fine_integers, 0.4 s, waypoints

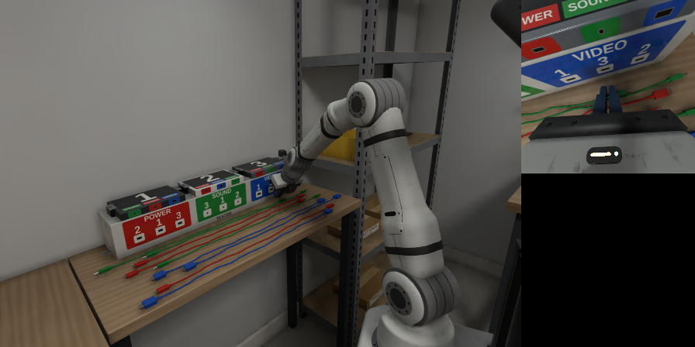R 548 -380 35, 54 -35 -77, -55 -83 -1, 4. Camera 94 611 481, 44 -84 -31, -89 -45 -5
54819,-37966,3514,26683,-8128,9677,410

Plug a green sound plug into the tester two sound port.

54080,-38585,3870,23613,-13091,8701,705
